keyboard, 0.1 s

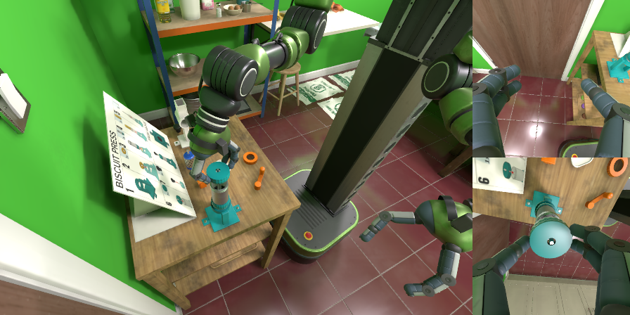R -41 417 322, 8 99 7, 71 -10 70, 50, tips 0 -35 145, 12 32 146, -12 33 146. L 287 420 118, -74 57 -35, -43 0 90, 82, tips 0 50 146, 12 -49 147, -12 -49 147. Base. Camera 662, 1 76 66, 100 -1 0

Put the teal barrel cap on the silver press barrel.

R> f2 x14
